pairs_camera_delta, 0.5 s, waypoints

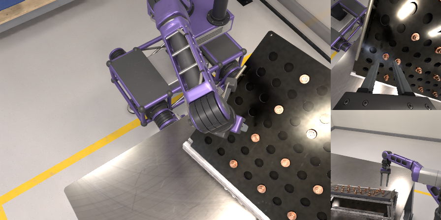R 190 40 859, 42 14 90, 84 32 -44, 36. Camera 1835, -2 -47 -88

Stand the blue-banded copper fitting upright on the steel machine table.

position x=+18 y=+6 z=+39 rotation rx=+0.5 ry=+0.4 rz=-0.2
